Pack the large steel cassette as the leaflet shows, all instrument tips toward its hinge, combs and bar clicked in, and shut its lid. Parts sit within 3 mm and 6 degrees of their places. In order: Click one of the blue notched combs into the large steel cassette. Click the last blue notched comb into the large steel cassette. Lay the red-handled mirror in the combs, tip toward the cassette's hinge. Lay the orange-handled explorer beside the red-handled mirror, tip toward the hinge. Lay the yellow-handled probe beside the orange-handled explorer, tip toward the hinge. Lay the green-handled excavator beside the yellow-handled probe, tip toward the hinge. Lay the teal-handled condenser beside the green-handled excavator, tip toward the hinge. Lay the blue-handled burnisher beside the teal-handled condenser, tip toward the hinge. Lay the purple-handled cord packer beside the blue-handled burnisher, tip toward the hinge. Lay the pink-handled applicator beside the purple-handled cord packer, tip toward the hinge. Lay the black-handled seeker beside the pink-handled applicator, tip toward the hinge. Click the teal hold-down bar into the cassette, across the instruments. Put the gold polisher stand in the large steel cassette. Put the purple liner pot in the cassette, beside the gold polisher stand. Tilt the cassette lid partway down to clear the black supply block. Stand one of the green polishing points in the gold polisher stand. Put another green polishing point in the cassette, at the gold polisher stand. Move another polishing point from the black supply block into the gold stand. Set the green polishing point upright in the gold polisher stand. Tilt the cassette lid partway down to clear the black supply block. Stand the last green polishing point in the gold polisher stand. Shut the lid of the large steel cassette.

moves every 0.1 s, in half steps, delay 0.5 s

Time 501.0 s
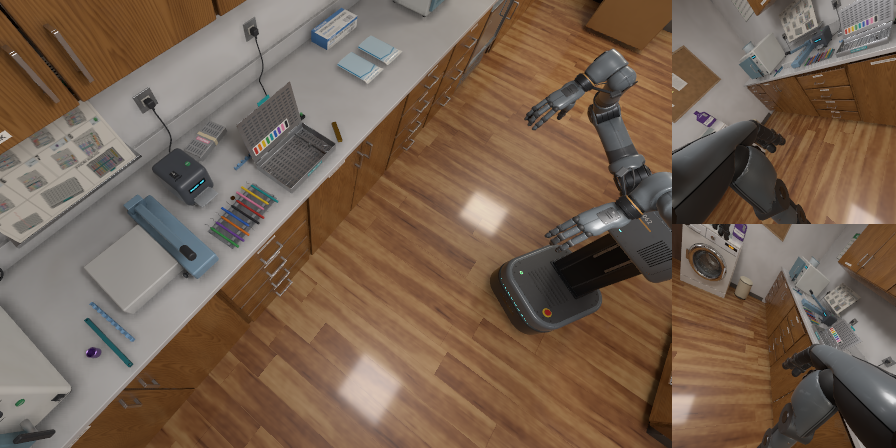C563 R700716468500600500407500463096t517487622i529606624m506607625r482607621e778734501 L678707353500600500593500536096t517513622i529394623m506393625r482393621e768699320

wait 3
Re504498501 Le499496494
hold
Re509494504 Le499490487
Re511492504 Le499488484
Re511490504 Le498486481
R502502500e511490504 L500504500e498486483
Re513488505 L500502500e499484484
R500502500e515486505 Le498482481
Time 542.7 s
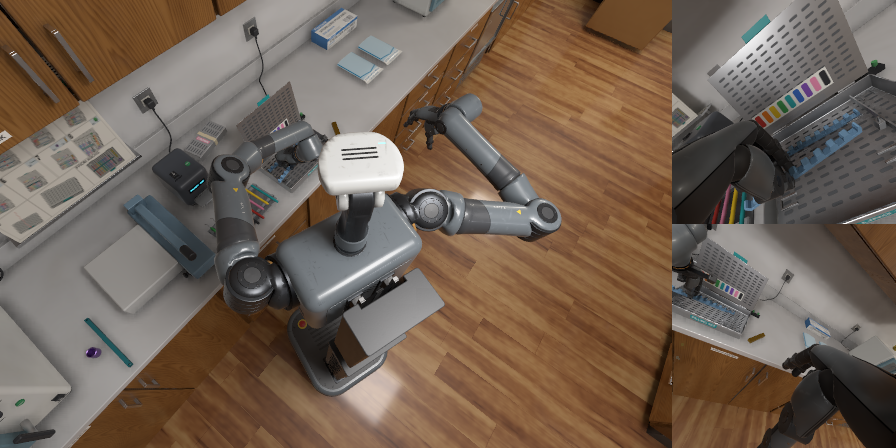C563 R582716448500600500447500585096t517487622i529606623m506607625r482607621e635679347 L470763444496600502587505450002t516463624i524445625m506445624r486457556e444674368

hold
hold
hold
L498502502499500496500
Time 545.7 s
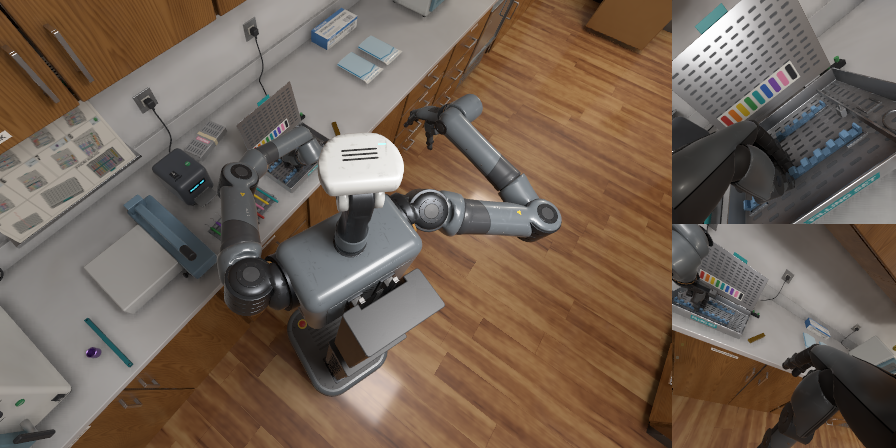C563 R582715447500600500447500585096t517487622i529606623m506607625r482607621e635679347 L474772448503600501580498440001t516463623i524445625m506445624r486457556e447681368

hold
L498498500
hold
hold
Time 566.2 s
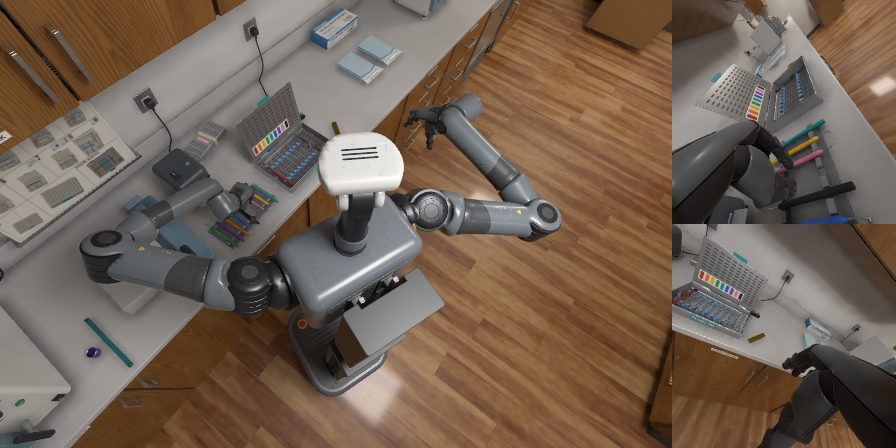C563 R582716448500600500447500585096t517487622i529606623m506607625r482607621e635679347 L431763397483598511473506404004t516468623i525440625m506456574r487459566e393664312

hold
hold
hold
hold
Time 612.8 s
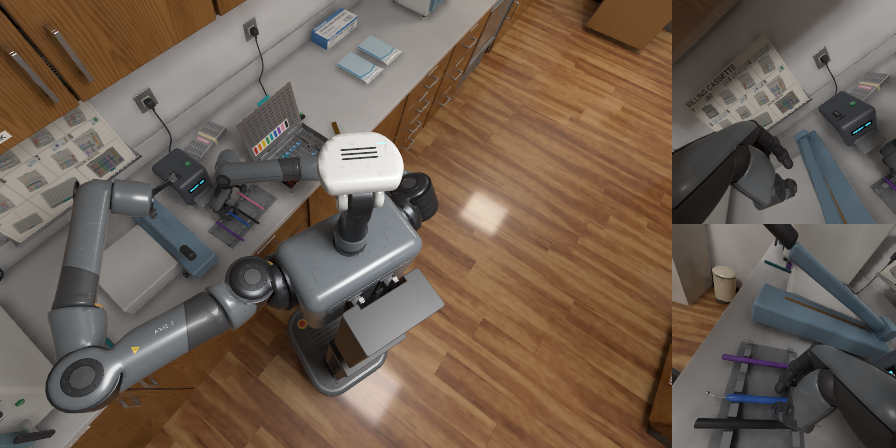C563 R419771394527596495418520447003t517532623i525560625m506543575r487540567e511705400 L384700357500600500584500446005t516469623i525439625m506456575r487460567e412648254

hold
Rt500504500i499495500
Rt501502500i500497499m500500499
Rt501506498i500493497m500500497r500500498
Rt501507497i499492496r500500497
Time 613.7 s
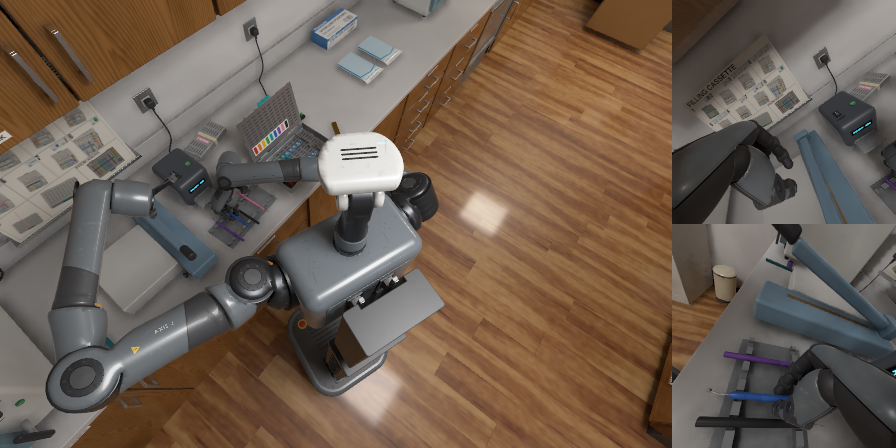C563 R419772394527596495418521447000t517535624i524556626m506543575r487540567e511705400 L384700357500600500584500446005t516469623i525439625m506456575r487460567e412648254

R500498500
R498484502i499492497m500500497r500500497
R495468505500504500500
R496450518503518497500m500500497r500501497e509480524
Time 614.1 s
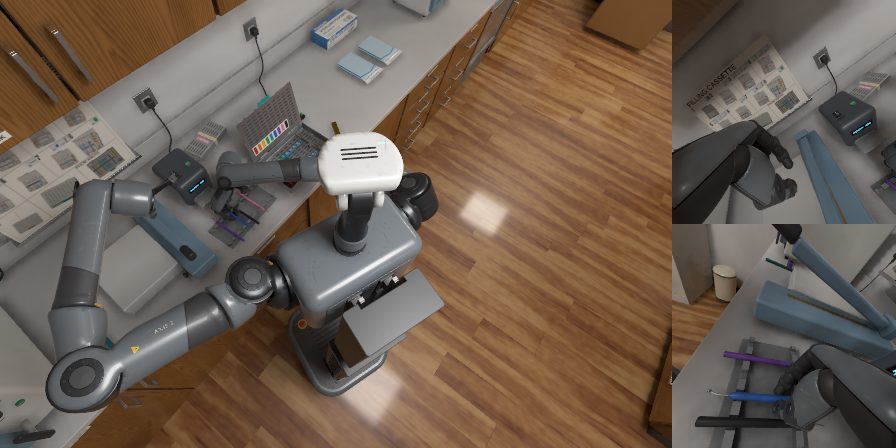C563 R419772394527596495418521447000t516535623i524555625m506544571r487540564e511705400 L384700357500600500584500446005t516469623i525439625m506456575r487460567e412648254

R501440531506532493500e517476534
R512444541506546491500
R519460545504554491500m500501498r500501499
R525472546502558490500
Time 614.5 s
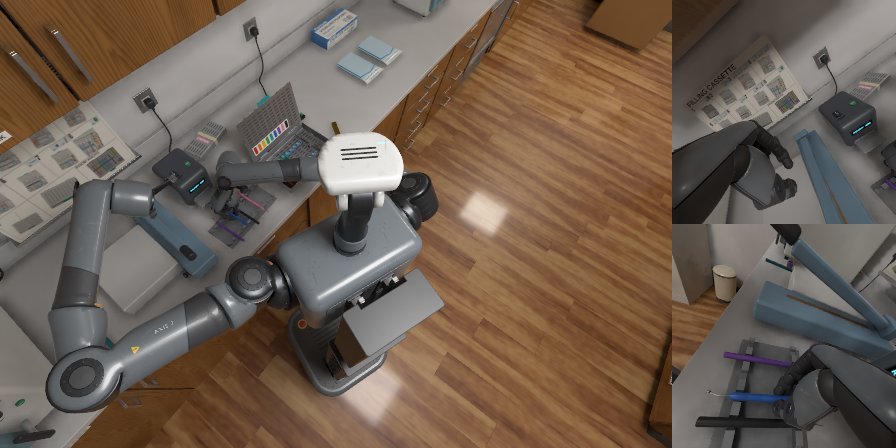C563 R419771394527596495418521447000t516536623i524555625m506544568r487540560e511705400 L384700357500600500584500446005t516469623i525439625m506456575r487460567e412648254

R530478543502558490500
R531484544502558490500
R533486544500558492500
R535490544499558494500
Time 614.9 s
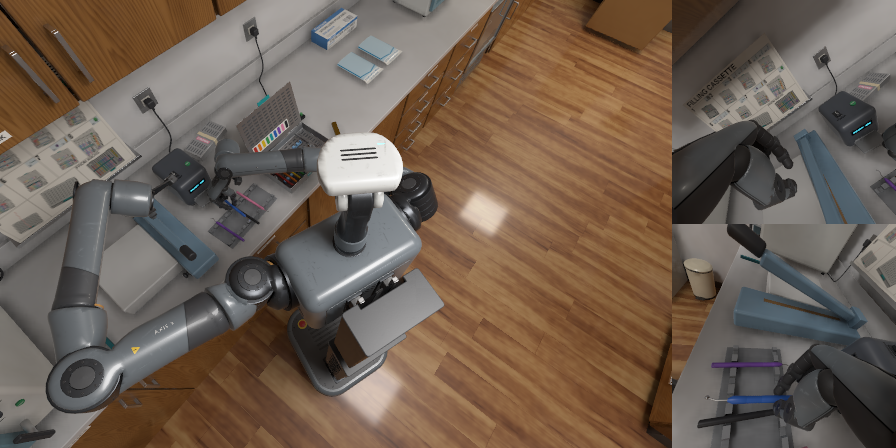C563 R419759399530595492409526467000t516536623i524555625m506544565r487541558e515701407 L384700357500600500584500446005t516469623i525439625m506456575r487460567e412648254

R538492543499558494500
R540494543499560496500
R540496543499558496500e542506513
R540498541499558496500e539506510
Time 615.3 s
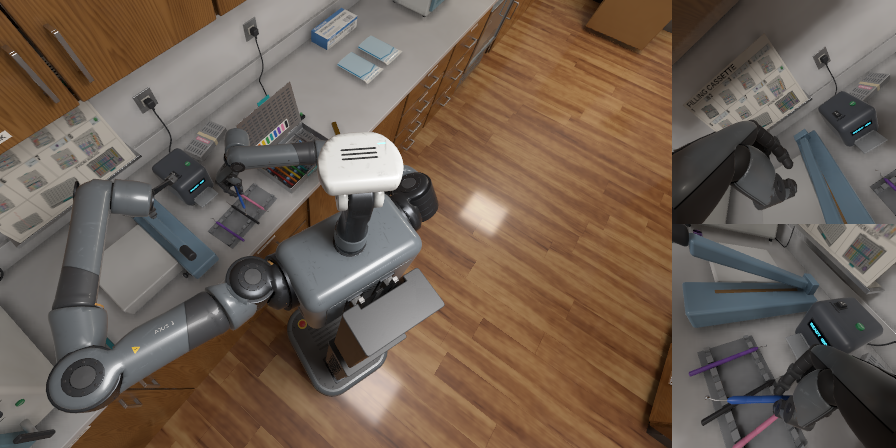C563 R425754409531593480406533509000t516536623i524555625m506545564r487542557e523702413 L384700357500600500584500446005t516469623i525439625m506456575r487460567e412648254

R541500539498558498500e539510508
R543502540498558500500
R544502542500558500500
R544502542500558498500t503508498r500501499
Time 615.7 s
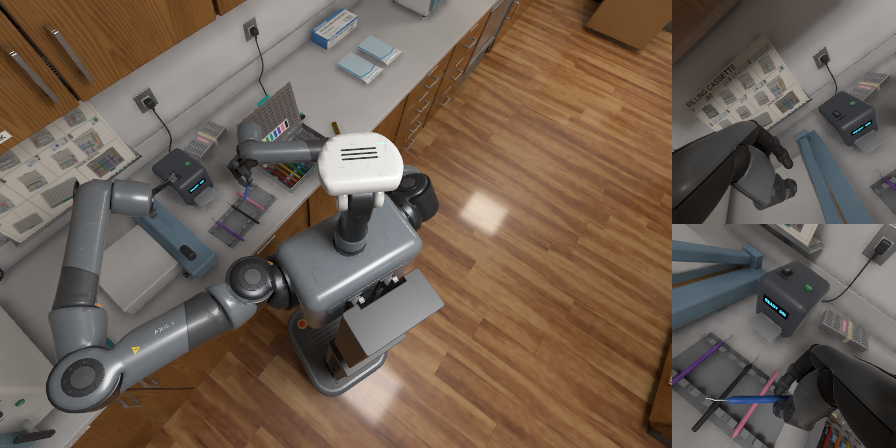C563 R433752418523592467420537548000t516536623i524555625m506545564r487542557e533704416 L384700357500600500584500446005t516469623i525439625m506456575r487460567e412648254

R544504542502560500500
R543506540502558500500
R545508538502558500500
R545508538504558499500
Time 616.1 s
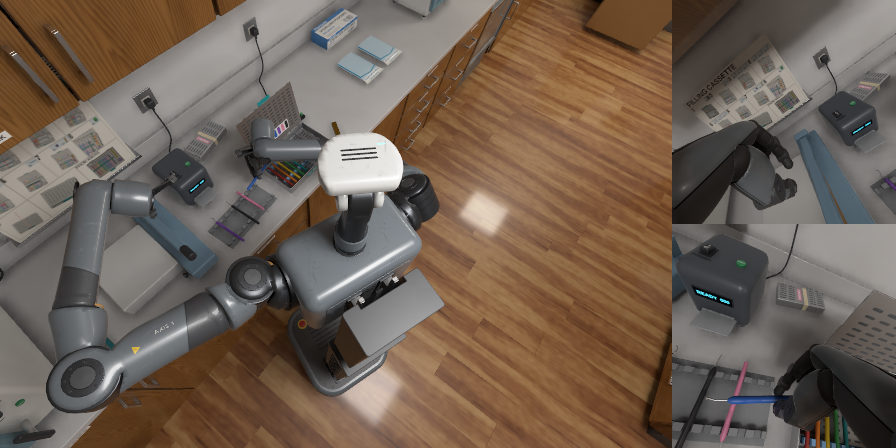C563 R442752427508591459449539577000t516536623i524555625m506545564r487542557e542706418 L384700357500600500584500446005t516469623i525439625m506456575r487460567e412648254

R545510538506558499500e520510494
R545512538506558499500e517508496
R545514538507558497500
R545516538507558495500
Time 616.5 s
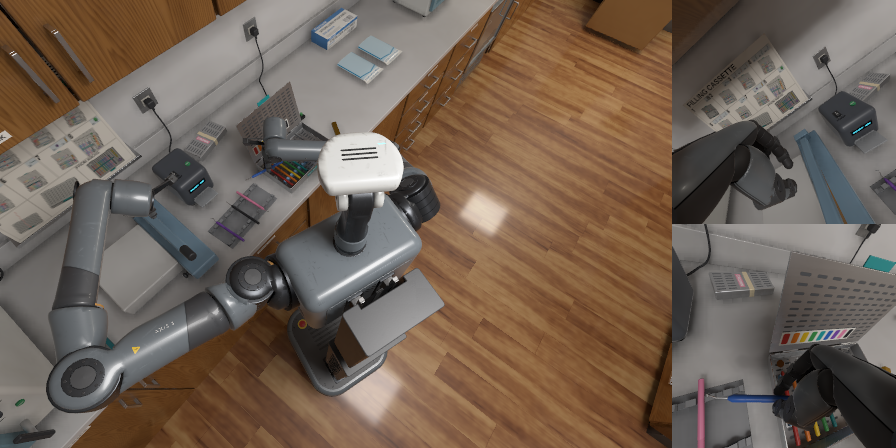C563 R451753436489591461487538592000t516535623i524555625m506545564r486543556e549710417 L384700357500600500584500446005t516469623i525439625m506456575r487460567e412648254

R543518536509558496500
R543522536510558494500
R539524535510554494500
R534528532508548493500
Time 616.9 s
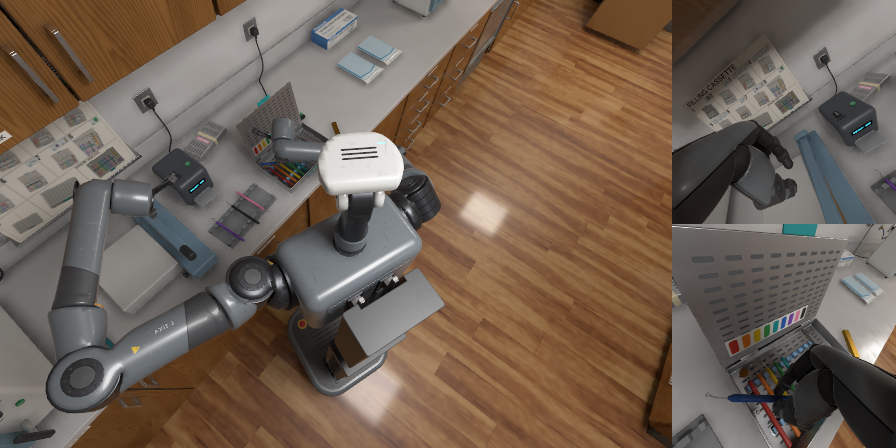C563 R460755445474592472528535590000t516535623i524555625m506545564r486543556e554713416 L384700357500600500584500446005t516469623i525439625m506456575r487460567e412648254

R527528526506540493500e485504495
R515526517505526495500e486500499
R506522510503514497500
R503514503
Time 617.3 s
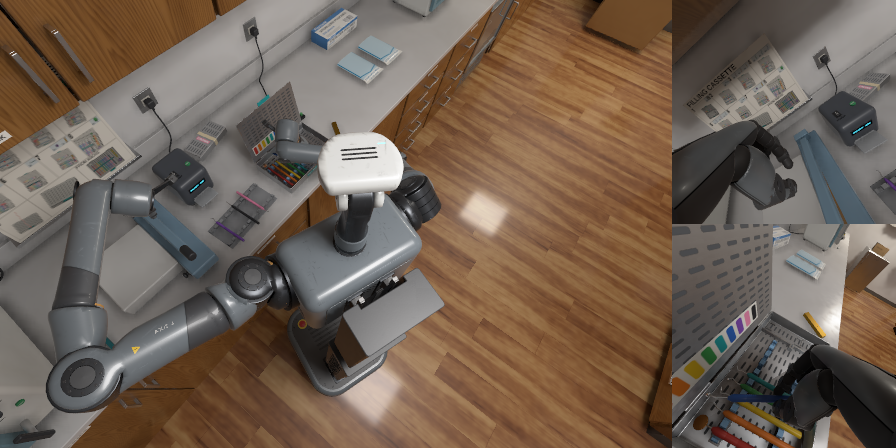C563 R470759454469594491565529571000t516535623i524555625m506545564r486543556e555716413 L384700357500600500584500446005t516469623i525439625m506456575r487460567e412648254

hold
R500500498502500498500
hold
R500498500500500500500
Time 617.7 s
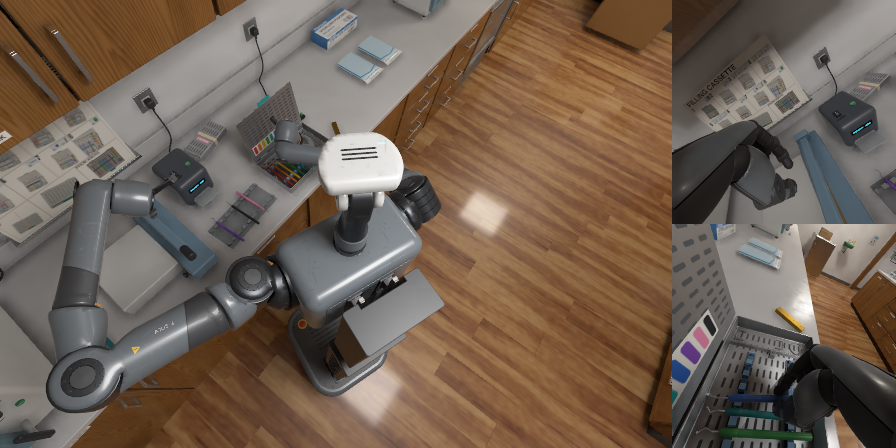C563 R476765460472596504584523550000t516535623i524555625m506545564r486543556e552718412 L384700357500600500584500446005t516469623i525439625m506456575r487460567e412648254

hold
hold
hold
R500506500500506502500
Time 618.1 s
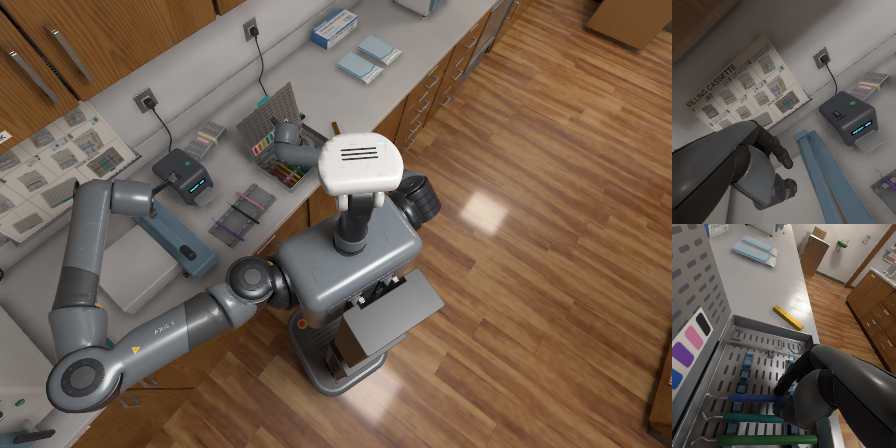C563 R476767460473596505585521547000t516535623i524555625m506545564r486543556e551718412 L384700357500600500584500446005t516469623i525439625m506456575r487460567e412648254

R502510500500512502500
R502516498
R502518500t502506499i499493498
Rt501502499i500498499
R500502500500500502500t500499500i500501500
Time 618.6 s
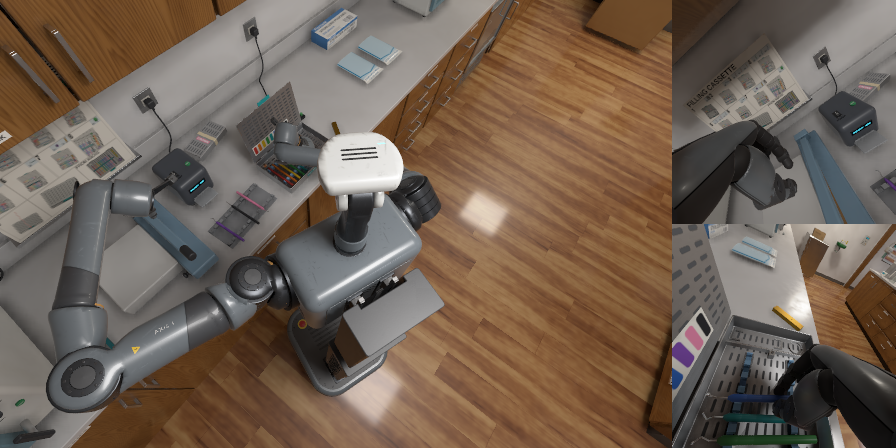C563 R476767461473596505585521547000t516535623i524555625m506545564r486543556e551718412 L384700357500600500584500446005t516469623i525439625m506456575r487460567e412648254

Rt500499500i500501500
R500500500t500498500i500502500
Rt500498500i500502500
Rt500497500i500503500
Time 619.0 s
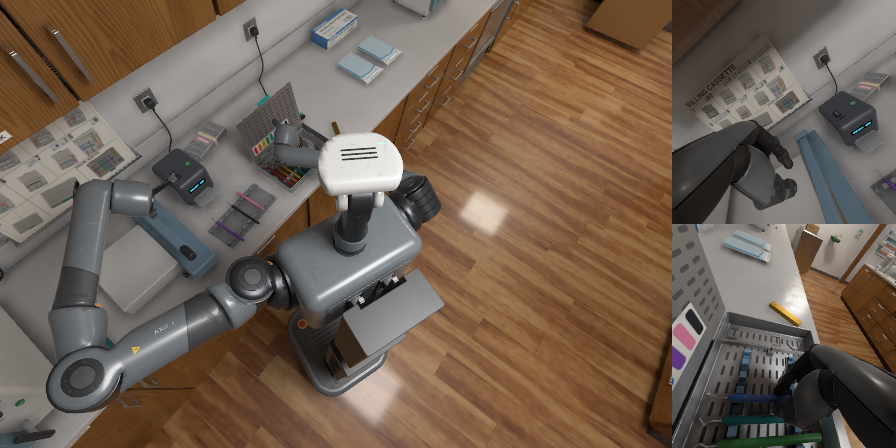C563 R477770461473596507588522543000t516535623i524555625m506545564r486543556e550719411 L384700357500600500584500446005t516469623i525439625m506456575r487460567e412648254

Rt500498500i500504500m500499503r500499503
Rt500499500m500499505r500498504
hold
Rm500500502
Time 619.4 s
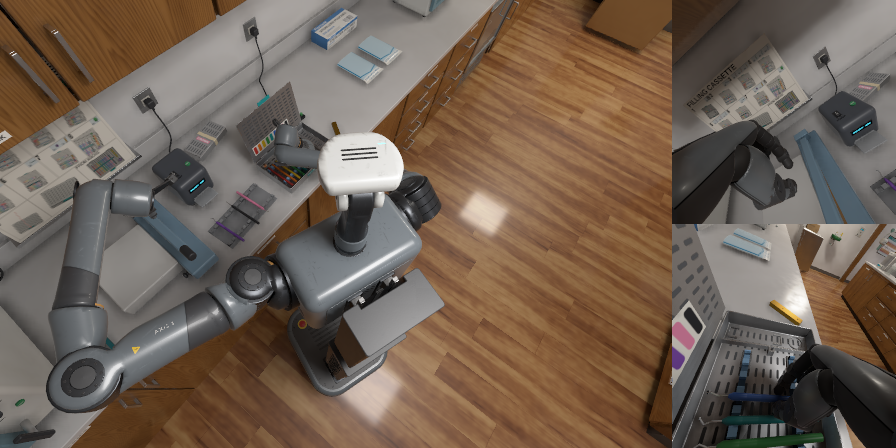C563 R477770461472596506588523543001t516534624i524557626m506545564r486543556e550719410 L384700357500600500584500446005t516469623i525439625m506456575r487460567e412648254

hold
hold
R500486500
R500472500t500501500i500499500
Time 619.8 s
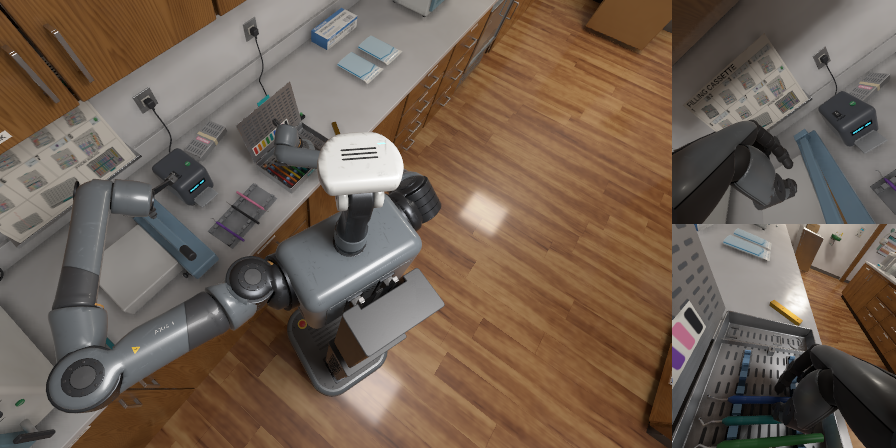C563 R476770461472596506588523543004t516532623i525561625m506544566r487542558e550719410 L384700357500600500584500446005t516469623i525439625m506456575r487460567e412648254

R496468507500492500500m500500502r500500503
R491472512500480498500m500500504r500499505
R485476505502464498500m500500505r500499505
R481478494504450499500m500500504r500499504e525482516
R479484483502444498500m500500503r500500502e532484515
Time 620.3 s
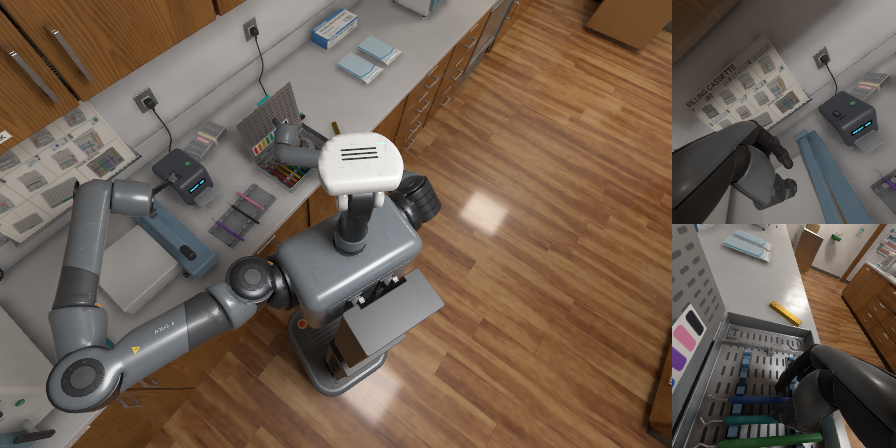C563 R476768461472596506587523543005t516532623i525562625m506544568r487541560e550719411 L384700357500600500584500446005t516469623i525439625m506456575r487460567e412648254

R479486475502444498500e528486512
R478488469502442498500
R477488466503442497500
R475490464503442497500
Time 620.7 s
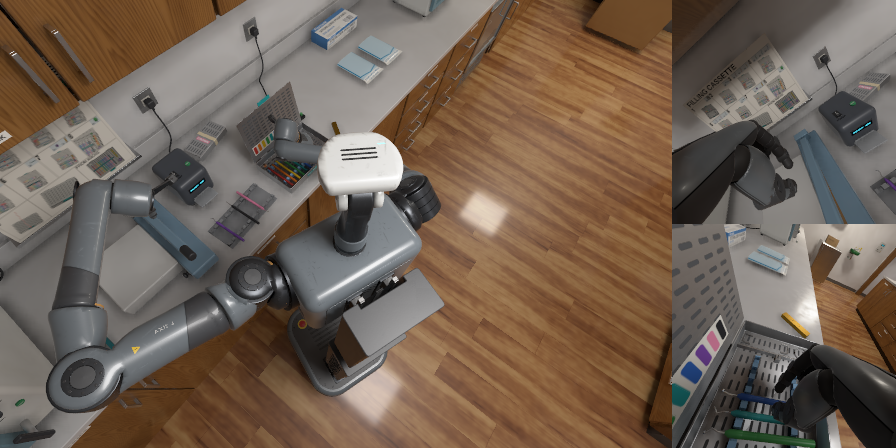C563 R474763462472596502577522560003t516533623i525561625m506543573r487540565e551717413 L384700357500600500584500446005t516469623i525439625m506456575r487460567e412648254

R475490464505444497500
R474492462505444497500
R472492457505442497500e512482511
R473492455505444497500e510480512
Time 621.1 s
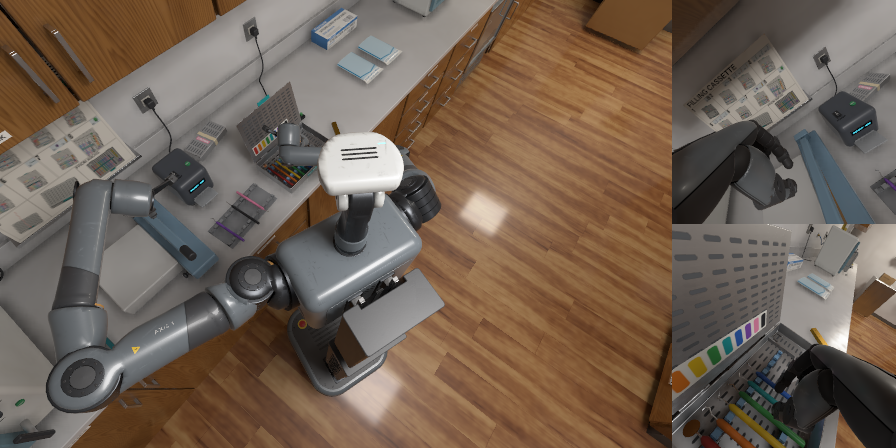C563 R469759456475597492545519587003t516533623i525561625m506543575r487540566e557713416 L384700357500600500584500446005t516469623i525439625m506456575r487460567e412648254

R471492453507444495500
R470494451507444495500
R470492451509444498500
R468494448509444498500
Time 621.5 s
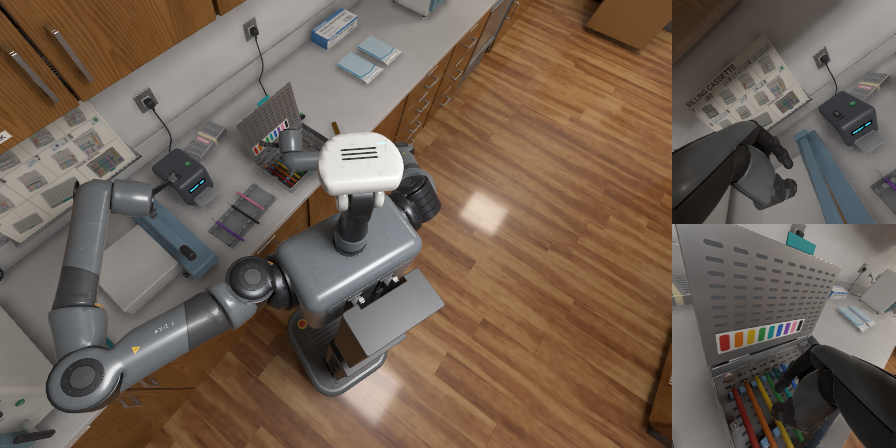C563 R463758447483598487505514599003t516533623i525561625m506543575r487540566e561711417 L384700357500600500584500446005t516469623i525439625m506456575r487460567e412648254

R469496446511446498500
R469496446511446498500
R467496444513444499500e486482509
R468496442514446501500
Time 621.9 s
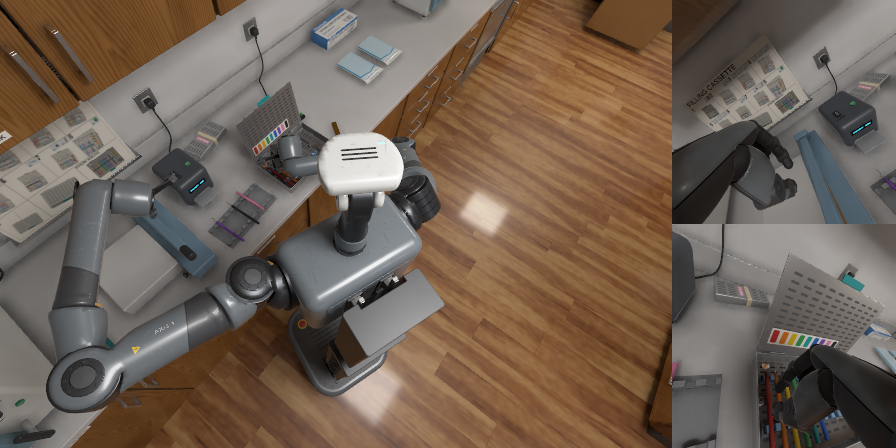C563 R457756437492599487463509593003t516533623i525561625m506543575r487540566e562708419 L384700357500600500584500446005t516469623i525439625m506456575r487460567e412648254

R466496441514446503500
R466500439514446503500
R464500437515446505500
R466502438515448507500
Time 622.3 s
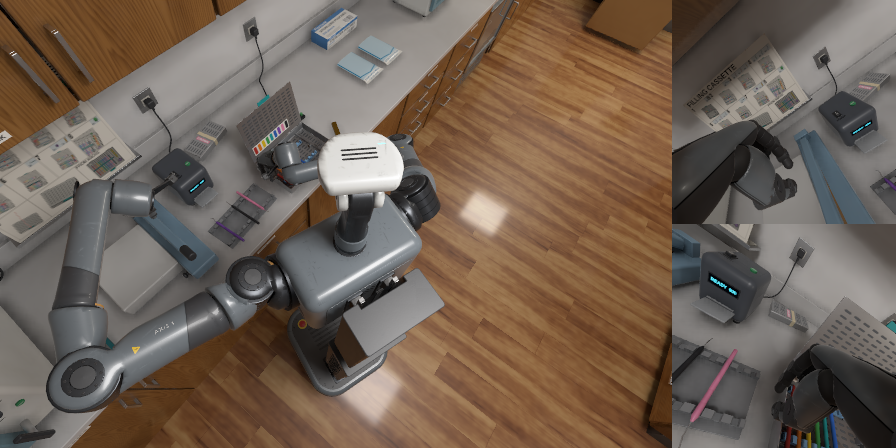C563 R450755425498600494429503570003t516533623i525561625m506543575r487540566e560706420 L384700357500600500584500446005t516469623i525439625m506456575r487460567e412648254

R464502437514448509500
R465504435516448512500e475492501
R465506435515450514500
R465510435515450516500
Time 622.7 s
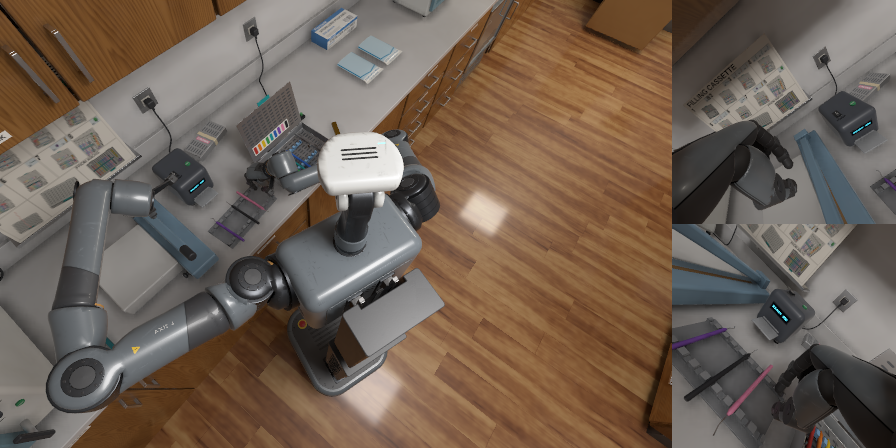C563 R443755413497600505407496535003t516533623i525561625m506543575r487540566e556703421 L384700357500600500584500446005t516469623i525439625m506456575r487460567e412648254

R463514435515450517500
R463518435514452519500
R462524439514454519500
R468532450512462519500
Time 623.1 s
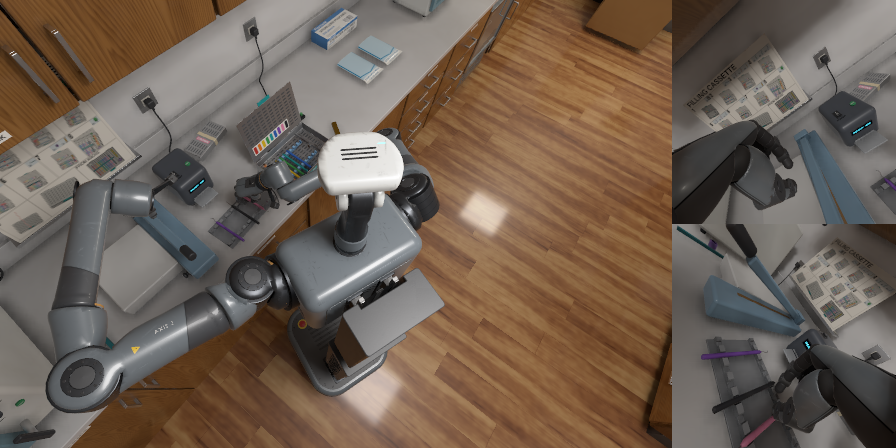C563 R434755399486598514401487496003t516533623i525561625m506543575r487540566e551702422 L384700357500600500584500446005t516469623i525439625m506456575r487460567e412648254

R474538460509470516500
R486536479504482511500
R495528493
R500516498500498502500
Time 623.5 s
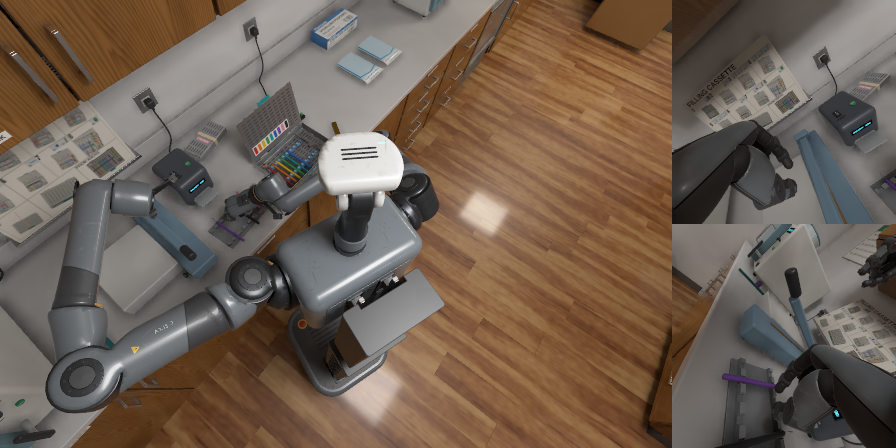C563 R425758385468593517412477459003t516533623i525561625m506543575r487540566e544703420 L384700357500600500584500446005t516469623i525439625m506456575r487460567e412648254

hold
hold
hold
hold
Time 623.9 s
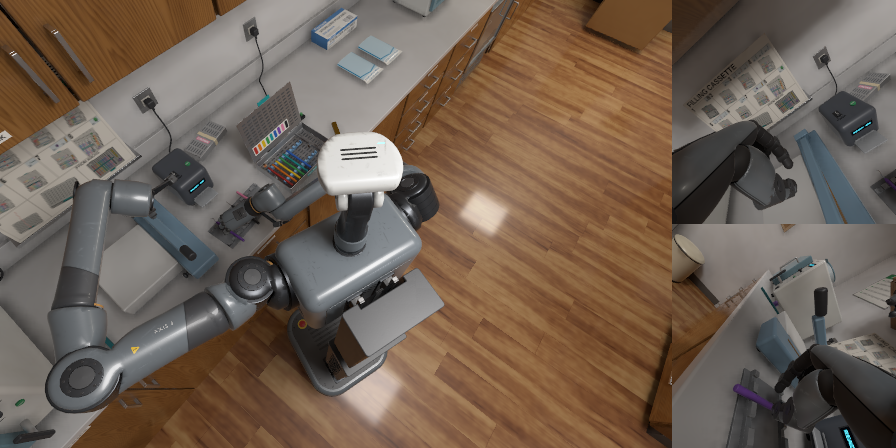C563 R420766378456588516424472441003t516533623i525561625m506543575r487540566e539708416 L384700357500600500584500446005t516469623i525439625m506456575r487460567e412648254

R497506503
R492514507
R490516506
R491514502
R493512503
R496510501
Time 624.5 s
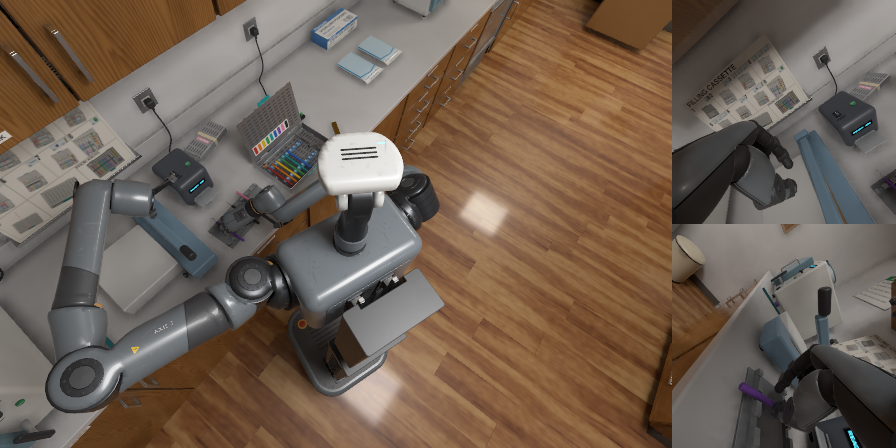C563 R420767378455588515424472441003t516533623i525561625m506543575r487540566e540709415 L384700357500600500584500446005t516469623i525439625m506456575r487460567e412648254

R498506502
hold
Rt501502500i500495499
Rt501504500i500493499
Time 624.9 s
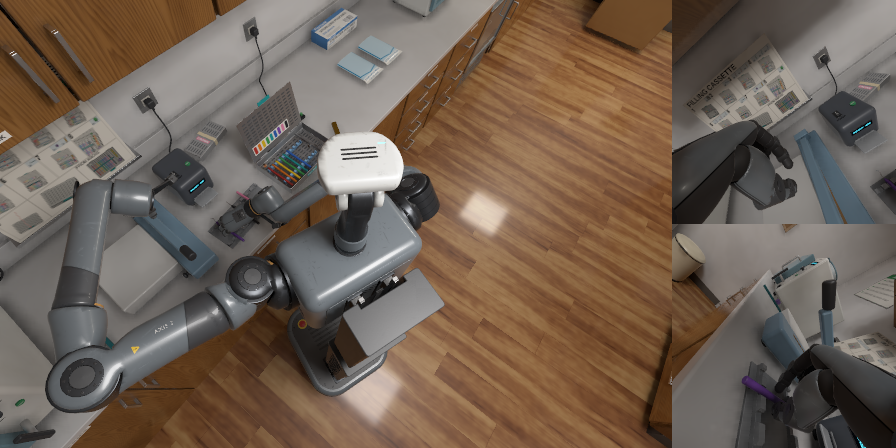C563 R418771379455588515424472441003t516533623i525561625m506543575r487540566e538710414 L384700357500600500584500446005t516469623i525439625m506456575r487460567e412648254

hold
Rt500504500i500501500
Rt501502500i500497499
Rt501505498i499493497m500500498r500500498
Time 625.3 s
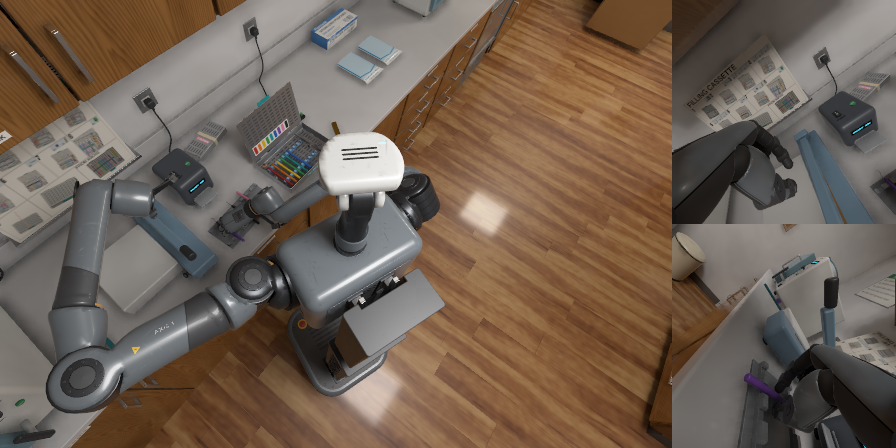C563 R418771379455588515424472441002t516533623i525561625m506543575r487540566e537711413 L384700357500600500584500446005t516469623i525439625m506456575r487460567e412648254

Rt501506498i499490497m500500497r500500497
Rt501507498
Rt501506499i499493498m500500497r500500497
Rt502503499i500496498m500500497r500500497
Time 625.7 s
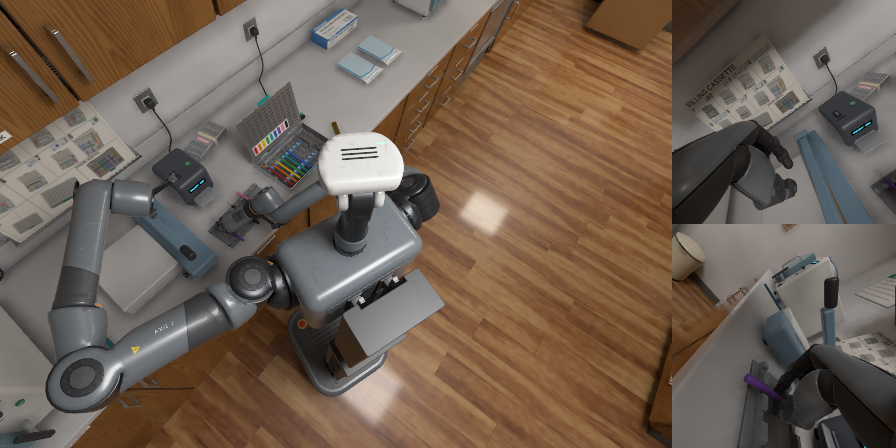C563 R418772379455588515424472441000t516535624i524558625m506543575r487540566e537711413 L384700357500600500584500446005t516469623i525439625m506456575r487460567e412648254

Ri500496499m500500497
R500498500r500501498
R502490498t501503499
R508478502502502500500
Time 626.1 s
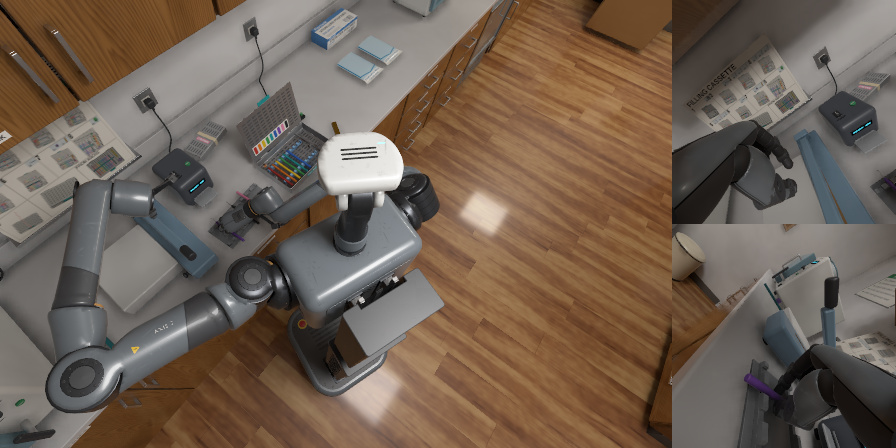C563 R417772379455588515424472441000t516536623i524556625m506543572r487540563e537711413 L384700357500600500584500446005t516469623i525439625m506456575r487460567e412648254

R522470519503506503500
R541468538505510507500
R563468557508516512500
R581472571509520514500t501505499r500500501
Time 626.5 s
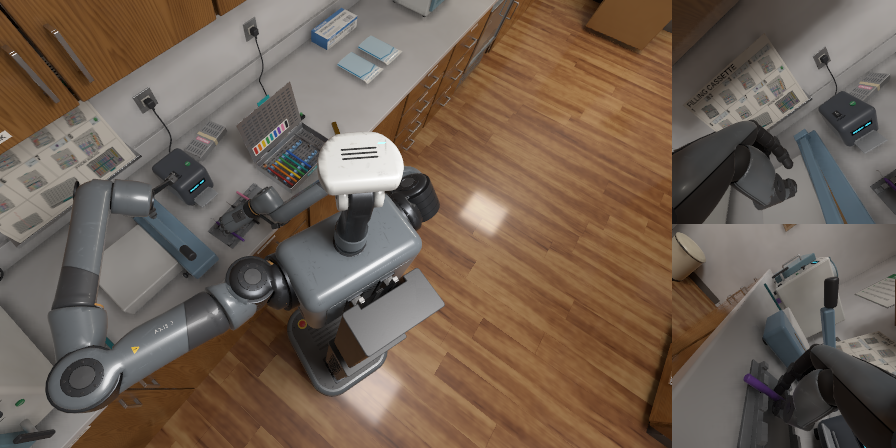C563 R418771379455588515424472441000t517535623i524556625m506544569r487541560e537711413 L384700357500600500584500446005t516469623i525439625m506456575r487460567e412648254

R585476580510520512500t501506499i500495498m500501499
R584478584508518510500i500494498m500501498r500500499
R581480587507516508500t501507498i499493497r500501498
R578484593507514506500t501508498m500500497
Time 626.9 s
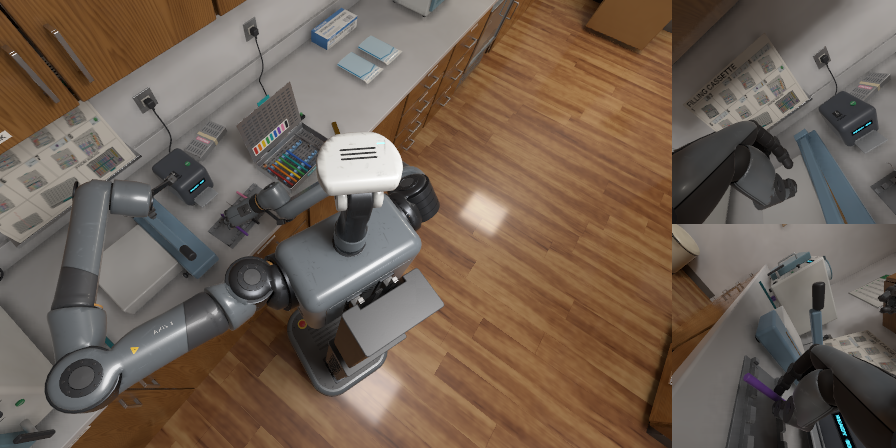C563 R424765385453586521422471445000t516535623i524556625m506544569r487541560e545711416 L384700357500600500584500446005t516469623i525439625m506456575r487460567e412648254

R575488598505510505500r500501498
R572490602503506503500t502508498m500500498r500501498
R569492605500502500500m500501498
R565494608497498497500t502506498
